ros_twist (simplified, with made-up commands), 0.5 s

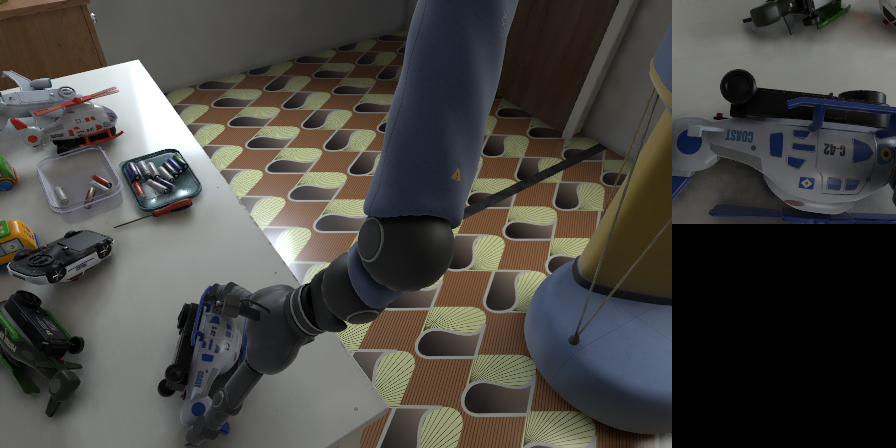R 701 -957 785, 13 -72 -68, -97 -24 7, 152, tips 0 -98 173, 15 98 173, -15 94 176. Camera 981 -728 1378, -69 -14 -71, -22 98 2

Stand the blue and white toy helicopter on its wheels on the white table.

twist: {linear: {x: 0.000, y: -0.001, z: 0.044}, angular: {x: 0.00, y: 0.00, z: 0.00}}
gripper: {position: 0.152}
thumb: {thumb_x: 0.000, thumb_y: 0.003, thumb_z: 0.000}
index: {index_x: 0.000, index_y: -0.002, index_z: 0.000}
middle: {middle_x: 0.000, middle_y: -0.003, middle_z: 0.001}
